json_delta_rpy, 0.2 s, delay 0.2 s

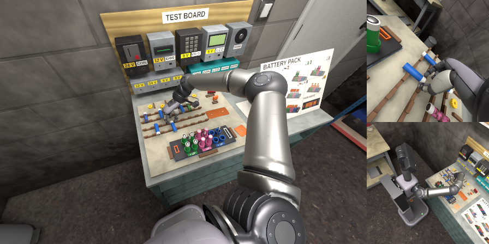R 505 -151 880, -14 1 -99, 9 100 0, 11, tips 12 23 104, 13 56 105, 5 37 63, -8 34 56. Base. Head -25 52. Camera 119 -33 1386, 56 -26 -79, -42 -91 0

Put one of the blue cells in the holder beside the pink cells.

{}
